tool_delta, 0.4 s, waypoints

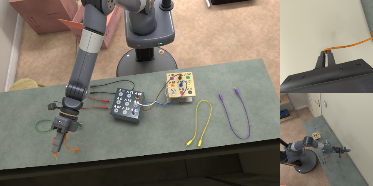R -357 670 49, -32 23 -92, -8 96 27, 10. Base. Camera 968, -7 93 36, 100 8 0

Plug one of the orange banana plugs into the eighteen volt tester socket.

R500445483511478455490 B500500500
